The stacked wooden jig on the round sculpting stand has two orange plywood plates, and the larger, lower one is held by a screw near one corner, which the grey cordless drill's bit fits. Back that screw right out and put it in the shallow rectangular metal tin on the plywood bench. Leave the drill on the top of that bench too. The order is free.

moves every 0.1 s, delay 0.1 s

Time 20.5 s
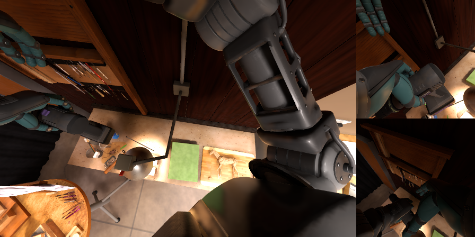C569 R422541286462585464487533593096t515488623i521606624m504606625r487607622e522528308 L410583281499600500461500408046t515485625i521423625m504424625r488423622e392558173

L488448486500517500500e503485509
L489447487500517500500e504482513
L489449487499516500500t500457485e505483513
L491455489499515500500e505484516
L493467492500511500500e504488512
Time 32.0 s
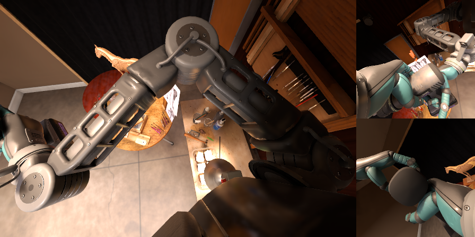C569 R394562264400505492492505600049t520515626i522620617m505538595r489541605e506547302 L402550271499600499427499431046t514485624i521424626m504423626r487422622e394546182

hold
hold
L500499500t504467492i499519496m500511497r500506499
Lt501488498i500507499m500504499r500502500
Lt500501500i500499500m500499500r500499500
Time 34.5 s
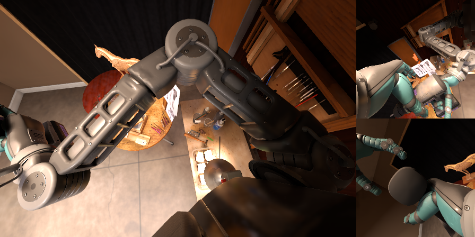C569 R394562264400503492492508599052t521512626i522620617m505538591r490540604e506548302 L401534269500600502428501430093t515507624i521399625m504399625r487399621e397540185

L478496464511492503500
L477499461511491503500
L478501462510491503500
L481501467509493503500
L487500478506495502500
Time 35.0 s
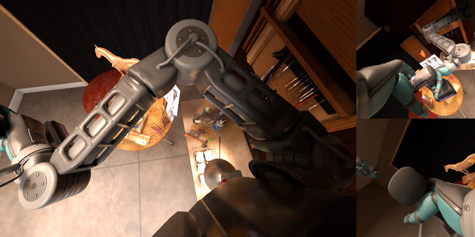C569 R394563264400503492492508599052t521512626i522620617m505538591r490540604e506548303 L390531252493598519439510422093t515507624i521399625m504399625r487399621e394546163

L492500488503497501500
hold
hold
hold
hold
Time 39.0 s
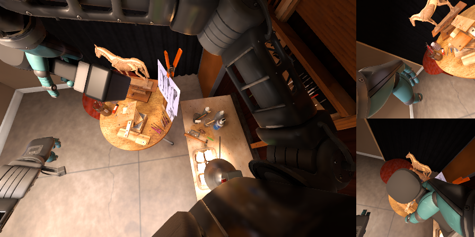C569 R428565298474586457508546588050t519515627i522620617m505539594r490534600e524536314 L373630261457590492528505404028t515475624i523431625m506431625r490459566e394572152

R497536503492498492500 L525538514507490500500
R493547499490498495500 L531537514509491499500
R491549497489498497500 L534536515510491499500
R491548497490498497500 L535535515510491498500
R491548497490499497500 L535534516510492498500
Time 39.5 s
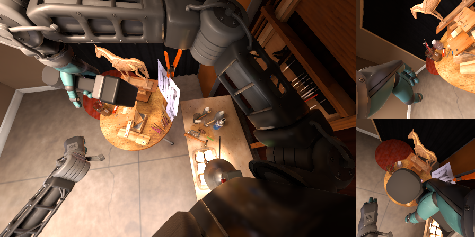C569 R427586298487579440510561578050t519515627i522620617m505539594r490534600e521546316 L386652268459591496545517412028t515475624i523431625m506431625r490459566e394584164

R490548497490499497500 L534534515510492499500
R490549497490499497500 L534534515510492499500
R492546497492499497500 L528530513509493499500e512526522
R494543499494499497500 L522522510507495499500
R496536500 L512512506504497499500
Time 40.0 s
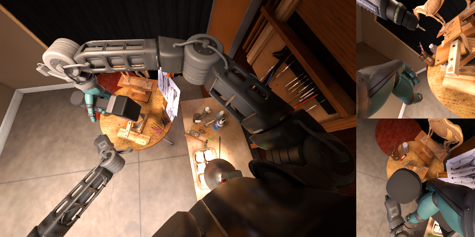C569 R423613295491565424511576564050t519515627i522620617m505539594r490535600e516564315 L404670276461592506558529424028t515475624i523431625m506431625r490459566e399600176

R498529501501500499500 L505506503
R499517501
R500508502502500499500 L499499501
R500501502
hold
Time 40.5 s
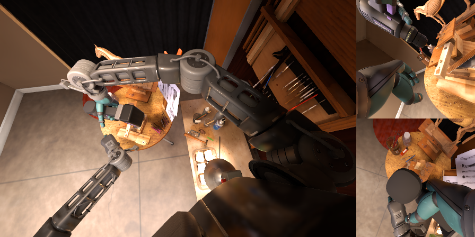C569 R422628294492562422511579561050t519515627i522620617m505539594r490535600e514572313 L408673277462592508560531427028t515475624i523431625m506431625r490459566e401604179

hold
R499495501501499501500
R499495500499499503500
R499495499497498504500
R499495499497498505500
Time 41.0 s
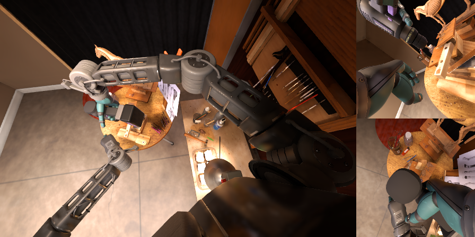C569 R422628294491560420508580559050t519515627i522620617m505539594r490535600e515573314 L407673277462592508560531427028t515475624i523431625m506431625r490459566e401604179

R499495499497498505500
R500496499498498504500
hold
hold
hold
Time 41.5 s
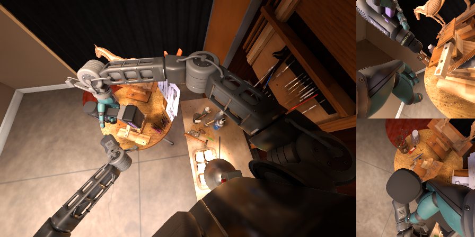C569 R422627293489553416499584554050t519515627i522620617m505539594r490535600e519575317 L407673277462592508560531427028t515475624i523431625m506431625r490459566e401604179

Rt500518496m501494488r501493489
Rt501520496r502492488
Rt502522495
Rt502522494r501493492
Rt502523494
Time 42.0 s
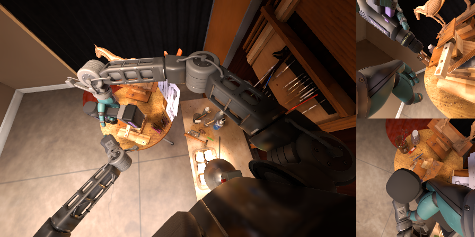C569 R422627293489553416499584554038t522527624i522620617m506539592r491534596e519575317 L407673277462592508560531427028t515475624i523431625m506431625r490459566e401604179

hold
Rt499516497m500493488
hold
hold
Rt475500500i501499500
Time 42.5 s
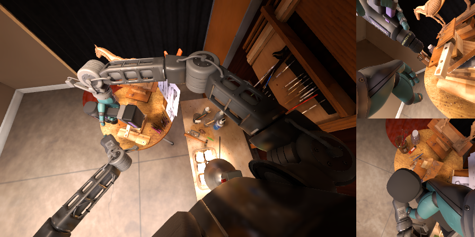C569 R422627293489553416499584553035t528530622i522621617m506541593r490535597e519575317 L407673277462592508560531427028t515475624i523431625m506431625r490459566e401604179

Rt476504500i501500500
Rt480506499i501500500
R499496502502500500500t495511499m500493490 L498499501
R499497501t500511499m500494490 L492498502500500498500
R499499501t501511499m501494489 L483497504500501496500
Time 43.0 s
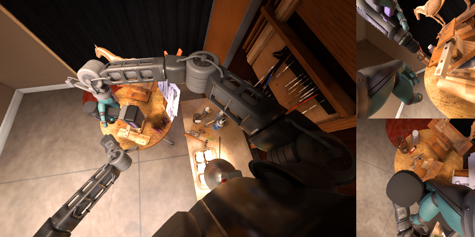C569 R422627293489553416499585553043t511522624i523620617m505539592r490535597e519575317 L407673277462592508560531427028t515475624i523431625m506431625r490459566e401604179

R499501501 L471496507500502492500
R500502502502500500500 L462495509501503489500
R499502502 L456493510501504488500e491481490
R499503502 L455493510500504487500e491479495
R499502501502500500500 L458494510500504488500
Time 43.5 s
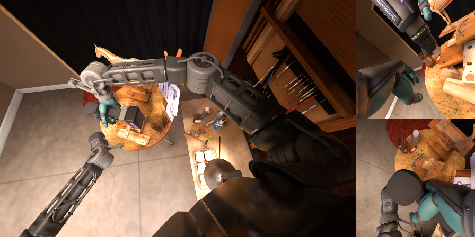C569 R422629293488553416498585553041t514524624i523620617m506539591r490534596e520577317 L393671281476597510561522424028t515475624i523431625m506431625r490459566e397597174

R500501501 L464495509501503489500
R500500502 L476496506501502493500
L485496504501501496500
hold
L498499501
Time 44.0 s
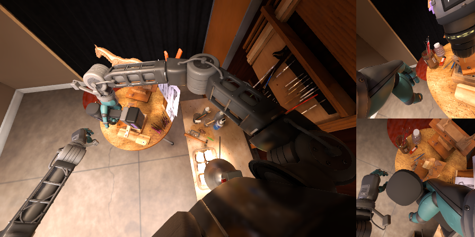C569 R421631293487553416497585553041t514524624i523620617m506539591r490534596e520578317 L377669285493599511561513421028t515475624i523431625m506431625r490459566e395591175

hold
hold
hold
hold
L499501500
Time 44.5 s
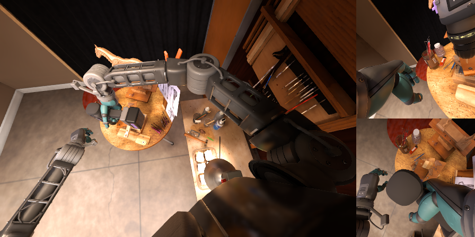C569 R422631293487553416497585553041t514524624i523620617m506539591r490534596e520578317 L377669285493599511561513422028t515475624i523431625m506431625r490459566e395591175

hold
hold
hold
Rt499510500i499500500m500494488r501492488
Rt499512500
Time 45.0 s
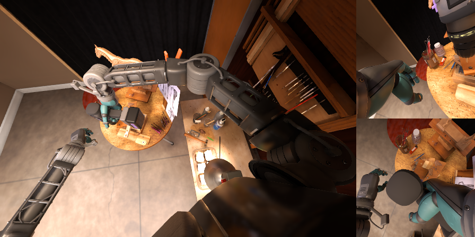C569 R422631293487553416497585553041t514524624i523620617m506539591r490534596e520578317 L377669285493599511561513422028t515475624i523431625m506431625r490459566e395591175

hold
Rt497514499
Rt496514499
Rr501492490
hold
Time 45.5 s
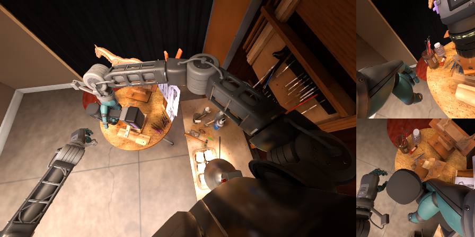C569 R422631293487553416497585553044t516521625i522620617m506540591r490534595e520578317 L377669285493599511561513422028t515475624i523431625m506431625r490459566e395591175

hold
hold
R499499502
R499501503
R499503503502500498500
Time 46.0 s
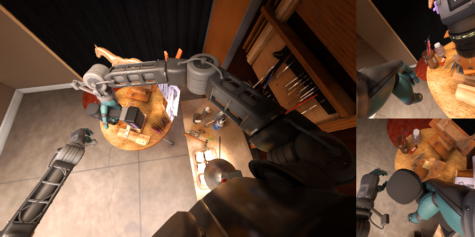C569 R421632293487553416497585553045t515520626i522620617m506540591r490534595e520578317 L377669285493599511561513422028t515475624i523431625m506431625r490459566e395591175

R499504504
R499504504502500498500
R499502503502500498500
R499499502
hold
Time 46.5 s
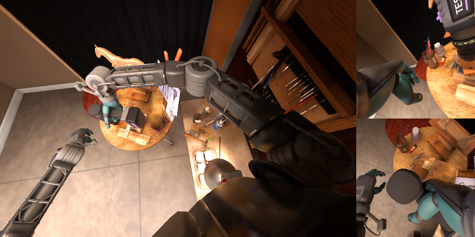C569 R421635294488552416498585553045t515520626i522620617m506540591r490534595e519579316 L377669285493599511561513422028t515475624i523431625m506431625r490459566e395591175

hold
hold
hold
R499496502
R497497502
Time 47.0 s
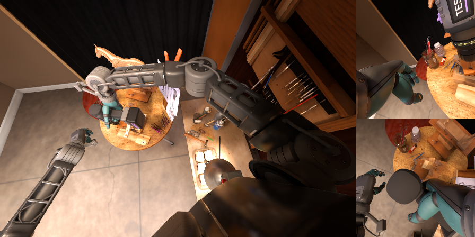C569 R421635294488552416498585553045t515520626i522620617m506540591r490534595e519579316 L377669285493599511561513422028t515475624i523431625m506431625r490459566e395591175

hold
R498498501
R500499502
R500500502
R500500502
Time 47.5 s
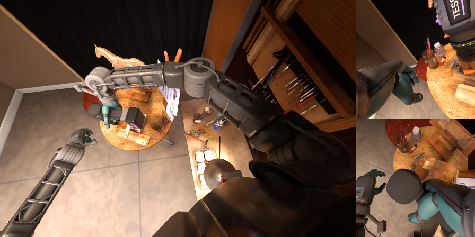C569 R421636294488552416498585553045t515520626i522620617m506540591r490534595e518580315 L377669285493599511561513422028t515475624i523431625m506431625r490459566e395591175

R500501502
R500502502
R500503501
R500503501
R501504501
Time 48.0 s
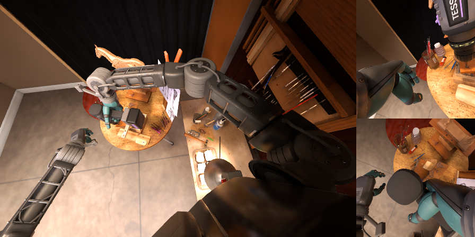C569 R420637294487553416497584554045t514520626i522620617m506540591r490535595e518580315 L377669285493599511561513422028t515475624i523431625m506431625r490459566e395591175

R501503500
hold
hold
hold
hold
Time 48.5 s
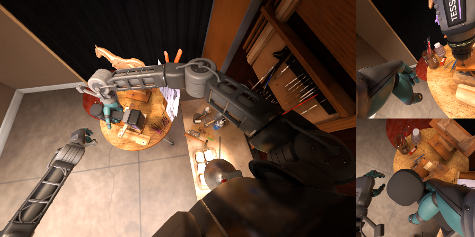C569 R420638295487554417497583555046t512519625i522620617m505540591r490535595e519580315 L377669285493599511561513422028t515475624i523431625m506431625r490459566e395592175

hold
hold
R502500500
hold
hold
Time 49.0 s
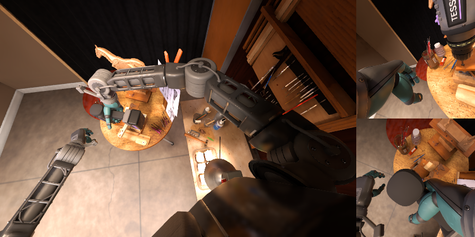C569 R421638295487554417497583555046t512519625i522620617m505540591r490535595e519580316 L377669285493599511561513422028t515475624i523431625m506431625r490459566e395591175

hold
R500498500499500496500
R500498500499500495500
R500498500499500495500
R500498500499500495500
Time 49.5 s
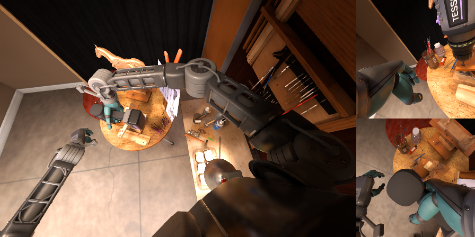C569 R421638294487554417497584554046t512519625i522620617m505540591r490535595e518581315 L377669285493599511561513422028t515475624i523431625m506431625r490459566e395591175

R500498500498501494500
R500497500
R500498500499500495500
R500499500499500495500
R500499500
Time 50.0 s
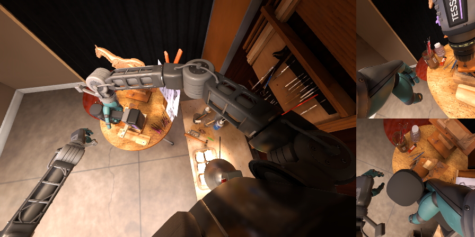C569 R420637294489552415500585553046t512519625i522620617m505540591r490535595e517580314 L377669285493599511561513422028t515475624i523431625m506431625r490459566e395591175

hold
hold
Ri500497502
Ri499487506
Ri499483507
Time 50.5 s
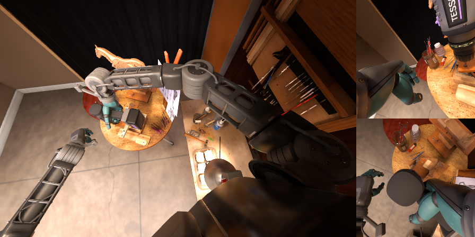C569 R420637294489552415501585552046t512519625i522620618m505540591r490535595e516580313 L377669285493599511561513422028t515475624i523431625m506431625r490459566e395591175

Ri500483507
Ri503482505
Ri504482505
Ri504484504
Ri502492503
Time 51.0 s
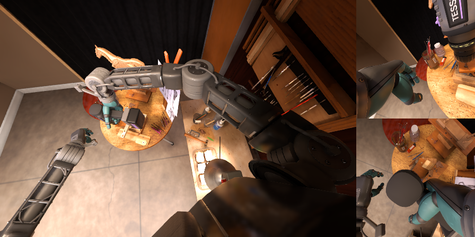C569 R420637295489552416501585553038t512518625i524603625m505540591r490535595e516580314 L377669285493599511561513422028t515475624i523431625m506431625r490459566e395591175

Ri501494502
hold
Ri500487503r501492490
hold
R500501499
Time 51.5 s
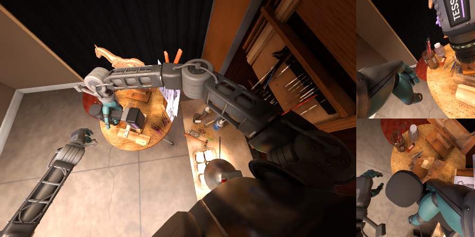C569 R420637294488553416503585553041t513516625i525605625m505539591r490534595e516580313 L377669285493599511561513422028t515475624i523431625m506431625r490459566e395591175

hold
hold
hold
R500501499
hold
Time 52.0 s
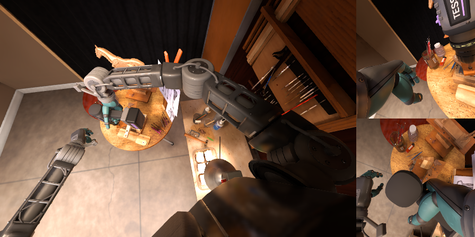C569 R420637294488553416503585553040t512516625i524604625m505539591r490534595e516579314 L377669285493599511561513422028t515475624i523431625m506431625r490459566e395592175

hold
R500501500
hold
hold
hold
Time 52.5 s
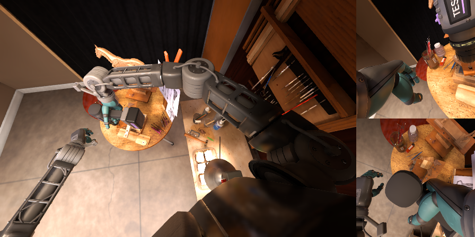C569 R421636294488553416503585553040t512516625i524604625m505539591r490534595e516579314 L377669285493599511561513422028t515475624i523431625m506431625r490459566e395591175

hold
hold
L500500500
hold
R500504499
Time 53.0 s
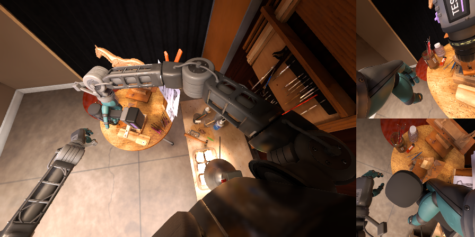C569 R420635294488553416503585553041t512515625i524603625m505538591r490534594e516579314 L377669285493599511561513422028t515475624i523431625m506431625r490459566e395591175

R500503499
R500502499
R501502499
hold
hold
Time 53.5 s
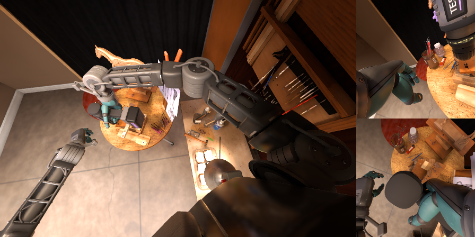C569 R420635295488554416502584554041t511515625i525603625m505538591r490534595e516579314 L377669285493599511561513422028t515475624i523431625m506431625r490459566e395592175

hold
hold
hold
hold
Ri502510496
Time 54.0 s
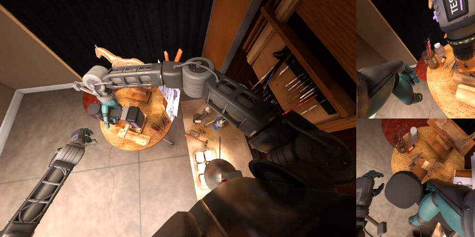C569 R420635295488554416502584554041t511515625i525603625m505539591r490534595e516579314 L377669285493599511561513422028t515475624i523431625m506431625r490459566e395591175

Ri503508497
R500501498i503507497
Ri504507496
Ri504506496
Ri504506496
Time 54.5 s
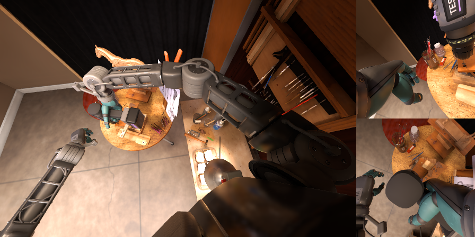C569 R420635294489553416502585553046t511516625i527615620m505539590r490535595e516579314 L377669285493599511561513422028t515475624i523431625m506431625r490459566e395591175

Ri504506496
hold
Ri498503499
Ri495503499
Ri493502499
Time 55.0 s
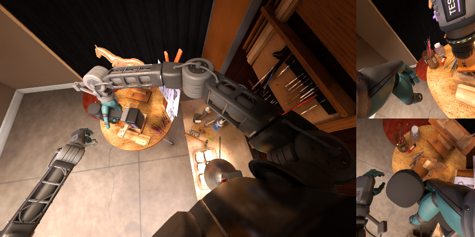C569 R420635294489552415501585553048t510517625i531621617m505539590r490535595e516579314 L377669285493599511561513422028t515475624i523431625m506431625r490459566e395591175

Ri498500500m500494489
Ri501499500
Ri503499500
R501499500i502500500
R500496500
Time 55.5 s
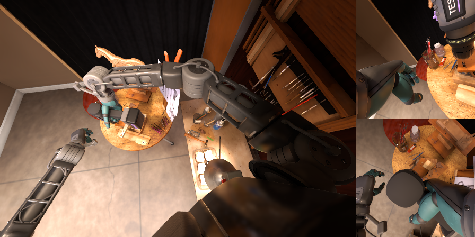C569 R420635294489552415501585552047t510518625i527621616m505539590r490535595e516579314 L377669285493599511561513422028t515475624i523431625m506431625r490459566e395592175

R500489500
R500477500
R502465503
R508457509
R517458513t497515498
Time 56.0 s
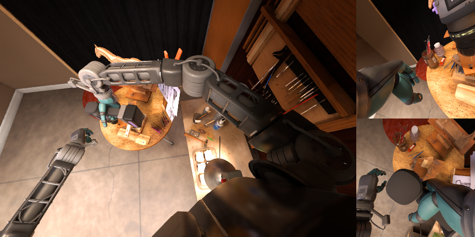C569 R421628294490551414502586551045t514521626i528622616m505540591r490535595e516576315 L377669285493599511561513422028t515475624i523431625m506431625r490459566e395591175

R526463517 L500500501
R529469519 L503499503499501500500
R525476517t496513499 L510497508498503500500
R518482512 L519495514498506499500
R508489506 L529493521497509499500e500495518
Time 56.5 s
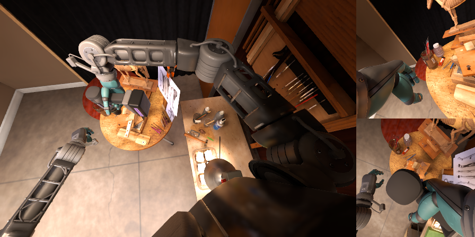C569 R433612302490551414503586551044t514522625i528622616m505540591r490535594e529569323 L379669286493599510559512420028t515475624i523431625m506431625r490459566e395591176

R503494503 L536491526496512498500e501493525
L540489530495513498500e503494529
R499497502 L540490529495513498500e504494529
L539492527495512498500
L532495523496510499500
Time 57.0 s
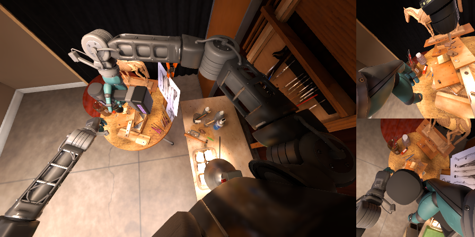C569 R435610303490550414502586550046t514520626i528622616m505540591r490535595e531569324 L398665299498600504542504409028t515475624i523431625m506431625r490459566e396589189

L523505517498507499500
L513514510499504499500
L505515504
L501510502
hold
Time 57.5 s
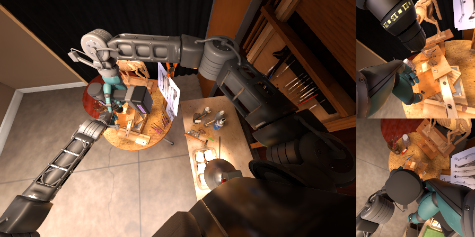C569 R435610303490550414502586550046t514520626i528622616m505540591r490535595e531569324 L409668306500600500531500405028t515475624i523431625m506431625r490459566e400590198

hold
hold
hold
hold
L499500501
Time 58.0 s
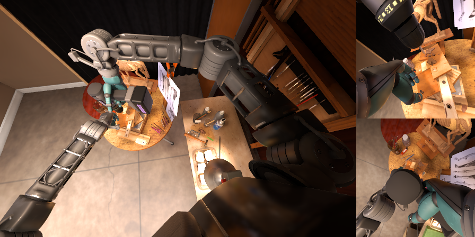C569 R435610303490550414502586550046t514520626i528622616m505540591r490535595e531569324 L409669306500600500531500405028t515475624i523431625m506431625r490459566e400591198

L499501501
L499503500
L499504500
L499504501
L499504501
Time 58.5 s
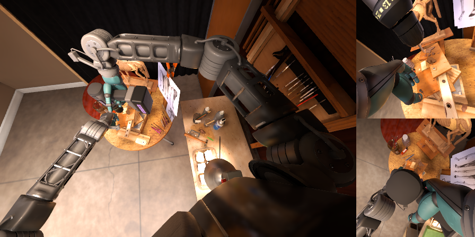C569 R435610303490550414502586550046t514520626i528622616m505540591r490535595e531569324 L408670306500600500531500405028t515475624i523431625m506431625r490459566e400592198

L499504501
L499504501
L500504501
L500504500
L499504500
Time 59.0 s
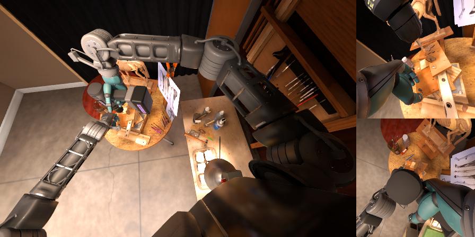C569 R435610303490550414502586550046t514520626i528622616m505540591r490535595e531569324 L408672306500600500531500405028t515475624i523431625m506431625r490459566e401593198

L499504501
L499504501
L500504501
L499504500
L500504501
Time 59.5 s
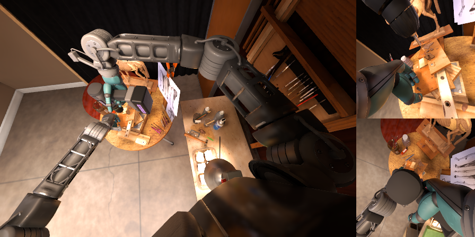C569 R435610303490550414502586550046t514520626i528622616m505540591r490535595e531569324 L408675306500600500531500405028t515475624i523431625m506431625r490459566e401594199

R500500500500500500500 L499499500
Li501498501
hold
R499495502
L500500501
